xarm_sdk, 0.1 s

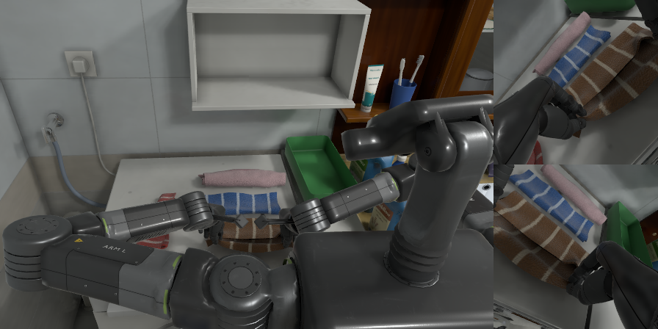R 384 83 49, 5 0 -100, 100 4 5, 0, tips 14 36 125, 17 51 126, 4 52 126, -13 47 122, -28 49 109. L 402 268 49, 4 -1 -100, -96 26 -4, 0, tips 16 -37 125, 24 -50 126, 4 -49 125, -13 -47 122, -28 -49 109. Base. Camera -301 249 786, 81 -7 -58, -6 -100 3
right.set_servo_cartesian([383.7, 82.5, 49.1, 177.2, 0.0, 92.3])
right.set_gripper_position(2)
right.move_thumb(14.1, 36.3, 124.9)
right.move_index(16.8, 51.4, 125.6)
right.move_middle(4.3, 51.7, 126.3)
right.move_ring(-12.8, 47.0, 121.6)
right.move_little(-27.9, 49.3, 109.1)
left.set_servo_cartesian([402.1, 267.5, 48.7, -177.5, 0.0, -105.1])
left.set_gripper_position(0)
left.move_thumb(15.9, -36.8, 125.2)
left.move_index(24.1, -50.4, 125.7)
left.move_middle(4.3, -49.0, 125.3)
left.move_ring(-12.8, -47.2, 121.8)
left.move_little(-27.9, -48.9, 109.3)
base.move(0.0, 0.0, 0.0)

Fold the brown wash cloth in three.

right.set_servo_cartesian([389.3, 81.0, 53.9, 180.2, -0.3, 91.7])
right.set_gripper_position(4)
right.move_thumb(18.4, 64.2, 113.3)
right.move_index(19.7, 35.4, 118.9)
right.move_middle(4.8, 42.7, 121.7)
right.move_ring(-12.7, 46.9, 121.6)
left.set_servo_cartesian([406.5, 267.0, 53.4, -180.1, -0.6, -105.1])
left.move_thumb(18.4, -64.3, 113.4)
left.move_index(19.1, -34.2, 119.0)
left.move_middle(4.2, -43.1, 122.3)
left.move_ring(-12.8, -47.7, 121.8)
left.move_little(-28.0, -48.9, 109.3)
base.move(0.1, 0.0, 0.0)
